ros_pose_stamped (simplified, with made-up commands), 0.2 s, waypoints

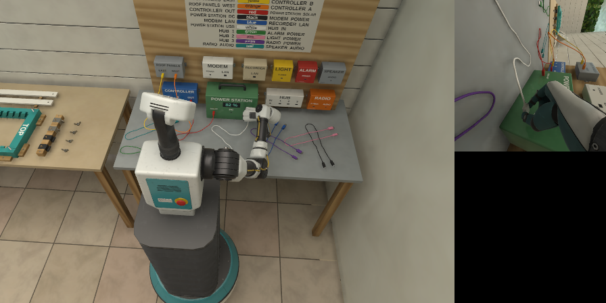R 613 -285 891, 73 2 -68, -7 100 -4, 3, tips 19 36 124, 15 63 126, 7 45 64, -10 43 57, -22 41 52. Base. Camera -605 -218 2168, 60 3 -80, 6 -100 1
pose: {position: {x: 0.6126, y: -0.2850, z: 0.8907}, orientation: {x: -0.041, y: 0.916, z: -0.006, w: 0.399}}
gripper: {position: 0.0029}
thumb: {thumb_x: 0.0187, thumb_y: 0.0361, thumb_z: 0.1240}
index: {index_x: 0.0152, index_y: 0.0631, index_z: 0.1264}
middle: {middle_x: 0.0068, middle_y: 0.0448, middle_z: 0.0643}
ring: {ring_x: -0.0098, ring_y: 0.0426, ring_z: 0.0574}
little: {little_x: -0.0220, little_y: 0.0410, little_z: 0.0519}
base: {forward: 0.0000, left: 0.0000, turn_left: 0.000}

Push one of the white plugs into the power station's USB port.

pose: {position: {x: 0.6158, y: -0.2856, z: 0.8907}, orientation: {x: -0.041, y: 0.916, z: -0.006, w: 0.399}}
gripper: {position: 0.0000}
thumb: {thumb_x: 0.0184, thumb_y: 0.0450, thumb_z: 0.1210}
index: {index_x: 0.0166, index_y: 0.0538, index_z: 0.1238}
middle: {middle_x: 0.0059, middle_y: 0.0448, middle_z: 0.0634}
ring: {ring_x: -0.0099, ring_y: 0.0428, ring_z: 0.0573}
little: {little_x: -0.0217, little_y: 0.0418, little_z: 0.0516}
base: {forward: 0.0002, left: -0.0001, turn_left: 0.000}
